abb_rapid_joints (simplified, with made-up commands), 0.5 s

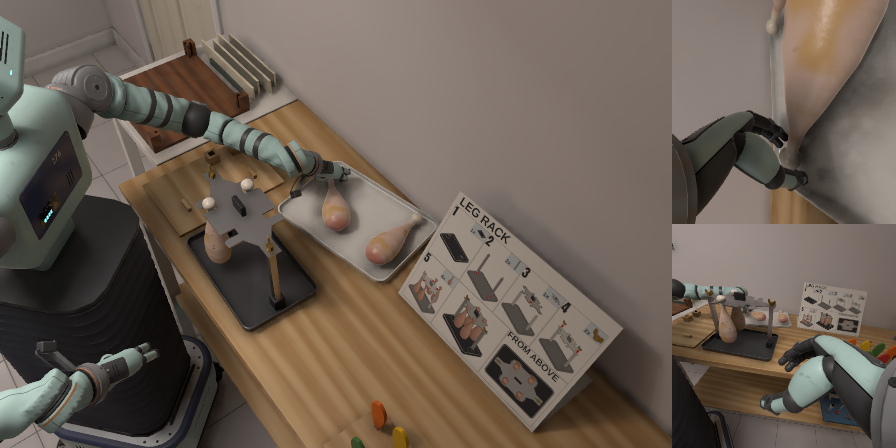R joints 0 86 7 120 143 -69 18, 342 -276 250, -33 50 -80, 84 55 0, 46, tips 12 10 105, 18 68 105, 4 69 105. L joints 33 40 -24 78 30 -92 58, 555 430 25, -15 48 -86, -96 -29 0, 46, tips 12 -10 105, 18 -68 105, 3 -68 105. Torso joints 291. Base. Camera 815 -722 1262, -13 62 -77, 98 20 0
T_ROB_R: MoveAbsJ [-0.2,85.7,6.8,120.2,143.4,-68.5,18.2], v10, fine, tool0;
T_ROB_R: g_MoveTo 45.9;
T_ROB_R: Set_thumb [12.4,10.0,104.7];
T_ROB_R: Set_index [18.1,68.3,105.5];
T_ROB_R: Set_middle [3.6,68.6,105.3];
T_ROB_L: MoveAbsJ [33.2,39.9,-24.4,78.1,30.1,-92.1,58.4], v10, fine, tool0;
T_ROB_L: g_MoveTo 45.9;
T_ROB_L: Set_thumb [12.2,-9.9,104.7];
T_ROB_L: Set_index [17.7,-68.4,105.1];
T_ROB_L: Set_middle [3.5,-68.4,105.2];
Set_torso [290.7];
Set_base [0.0,0.0,0.0];

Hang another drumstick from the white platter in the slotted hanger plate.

T_ROB_R: MoveAbsJ [-0.1,85.7,6.7,120.2,143.4,-68.6,18.2], v10, fine, tool0;
T_ROB_R: Set_thumb [12.6,9.4,104.6];
T_ROB_R: Set_index [18.1,68.5,105.5];
T_ROB_R: Set_middle [3.7,68.6,105.2];
T_ROB_L: MoveAbsJ [26.4,47.2,-14.1,81.4,48.9,-75.1,51.6], v100, fine, tool0;
T_ROB_L: g_MoveTo 46.1;
T_ROB_L: Set_thumb [12.4,-9.3,104.6];
T_ROB_L: Set_index [17.7,-68.1,105.8];
T_ROB_L: Set_middle [3.1,-69.2,105.1];
Set_base [0.0,0.1,0.0];
